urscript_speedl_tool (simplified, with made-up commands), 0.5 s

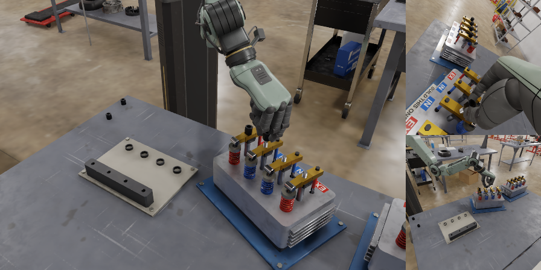R 139 486 643, 2 100 -2, 63 -3 -78, 3, tips 19 41 148, 21 72 150, 9 54 76, -13 52 67. Base. Camera 703, 0 61 79, 100 1 0

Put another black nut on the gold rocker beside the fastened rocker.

speedl(in_tool([0.000, -0.004, 0.010, 0.00, 0.00, 0.00]), a=5)
rq_move(255)
set_thumb([0.000, 0.000, 0.000])
set_index([0.000, 0.000, 0.000])
set_middle([0.000, 0.000, 0.000])
set_ring([0.000, 0.000, 0.000])
set_base([0.000, 0.000, 0.000])
